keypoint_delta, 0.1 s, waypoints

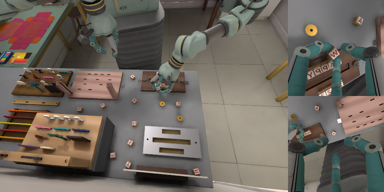R -153 360 411, 0 100 0, -58 0 82, 38, tips 0 -27 146, 24 13 147, -23 13 147. L 29 567 359, -46 87 -21, -85 -49 -19, 24, tips 0 20 145, 18 -9 146, -18 -9 146. Base. Camera 640, -6 87 49, 100 7 0

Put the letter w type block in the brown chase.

R499500500504500496498500503t500500500i500500500m500500500 L579501552501505529478491509t500500500i496501500m504501499 B500500500
